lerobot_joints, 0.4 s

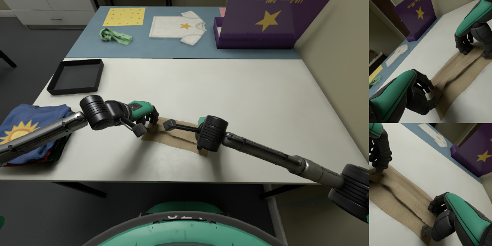R joints 34 35 -65 125 9 -96 80, 371 -57 798, -9 5 -99, 97 -20 -10, 43, tips 15 18 125, 21 75 125, 4 75 125, -13 76 122, -27 78 109. L joints 32 59 -52 125 37 -54 33, 417 124 819, 0 -6 -100, -86 50 -3, 20, tips 15 -30 124, 21 -65 125, 4 -65 125, -13 -64 122, -27 -66 109. Torso joints 259. Base. Head 0 51. Camera 121 0 1298, 54 0 -84, 0 -100 0
{"right_j1.pos": 33.8, "right_j2.pos": 34.8, "right_j3.pos": -64.8, "right_j4.pos": 124.9, "right_j5.pos": 9.1, "right_j6.pos": -96.0, "right_j7.pos": 80.4, "right_grip.pos": 44, "right_thumb_x.pos": 14.8, "right_thumb_y.pos": 17.9, "right_thumb_z.pos": 124.6, "right_index_x.pos": 20.8, "right_index_y.pos": 75.4, "right_index_z.pos": 124.9, "right_middle_x.pos": 4.1, "right_middle_y.pos": 75.3, "right_middle_z.pos": 125.3, "right_ring_x.pos": -12.7, "right_ring_y.pos": 75.6, "right_ring_z.pos": 122.0, "right_little_x.pos": -27.2, "right_little_y.pos": 77.7, "right_little_z.pos": 109.4, "left_j1.pos": 31.6, "left_j2.pos": 58.8, "left_j3.pos": -52.2, "left_j4.pos": 125.5, "left_j5.pos": 37.1, "left_j6.pos": -53.8, "left_j7.pos": 32.5, "left_grip.pos": 21, "left_thumb_x.pos": 15.5, "left_thumb_y.pos": -30.2, "left_thumb_z.pos": 123.7, "left_index_x.pos": 20.7, "left_index_y.pos": -65.1, "left_index_z.pos": 124.7, "left_middle_x.pos": 3.8, "left_middle_y.pos": -65.1, "left_middle_z.pos": 125.0, "left_ring_x.pos": -12.7, "left_ring_y.pos": -63.8, "left_ring_z.pos": 121.6, "left_little_x.pos": -27.4, "left_little_y.pos": -65.7, "left_little_z.pos": 109.2, "t1.pos": 259.0, "forward.pos": 0.0, "left.pos": 0.0, "turn_left.pos": 0.0, "pan.pos": 0.0, "tilt.pos": 51.1}

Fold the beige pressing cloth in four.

{"right_j1.pos": 33.6, "right_j2.pos": 34.8, "right_j3.pos": -64.8, "right_j4.pos": 124.6, "right_j5.pos": 9.4, "right_j6.pos": -95.8, "right_j7.pos": 80.5, "right_grip.pos": 46, "right_thumb_x.pos": 15.1, "right_thumb_y.pos": 17.5, "right_thumb_z.pos": 124.5, "right_index_x.pos": 20.8, "right_index_y.pos": 75.5, "right_index_z.pos": 124.9, "right_middle_x.pos": 4.4, "right_middle_y.pos": 77.7, "right_middle_z.pos": 126.1, "right_ring_x.pos": -12.7, "right_ring_y.pos": 74.8, "right_ring_z.pos": 122.0, "right_little_x.pos": -27.2, "right_little_y.pos": 77.9, "right_little_z.pos": 109.4, "left_j1.pos": 28.5, "left_j2.pos": 59.1, "left_j3.pos": -50.2, "left_j4.pos": 126.9, "left_j5.pos": 31.9, "left_j6.pos": -54.8, "left_j7.pos": 41.3, "left_grip.pos": 16, "left_thumb_x.pos": 15.4, "left_thumb_y.pos": -33.5, "left_thumb_z.pos": 123.5, "left_index_x.pos": 20.7, "left_index_y.pos": -62.6, "left_index_z.pos": 124.9, "left_middle_x.pos": 3.8, "left_middle_y.pos": -61.8, "left_middle_z.pos": 125.3, "left_ring_x.pos": -12.7, "left_ring_y.pos": -63.2, "left_ring_z.pos": 121.6, "left_little_x.pos": -27.4, "left_little_y.pos": -65.2, "left_little_z.pos": 109.2, "t1.pos": 258.9, "forward.pos": 0.0, "left.pos": 0.1, "turn_left.pos": 0.0, "pan.pos": 0.0, "tilt.pos": 51.0}
